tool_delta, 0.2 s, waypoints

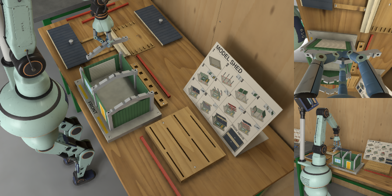R -189 1028 1077, 4 100 -5, 99 -4 10, 7, tips 0 -9 144, 6 1 145, -18 9 146. Base. Camera 1218, 0 81 59, 100 0 0

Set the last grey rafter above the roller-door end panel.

R455468499500498512494t500512493i480497488m523488487 B500500500
